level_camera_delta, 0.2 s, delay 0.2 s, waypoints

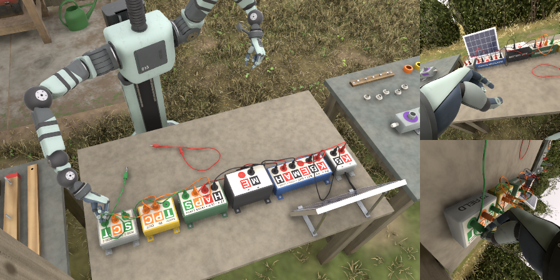R -399 1144 461, 11 64 -76, 92 21 31, 0, tips 12 33 105, 14 43 105, 6 37 53, -9 35 47. L 177 985 1125, -42 84 -35, -64 0 77, 14, tips 13 -21 104, 13 -58 105, 5 -37 62, -8 -34 56. Base. Camera 1238, 0 81 58, 100 0 0

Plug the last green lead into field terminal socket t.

R498499502502501502500t502519492i503483492m500500500r500500500 L498498499500500500501t500500500i500500500m500500500r500500500 B500501500
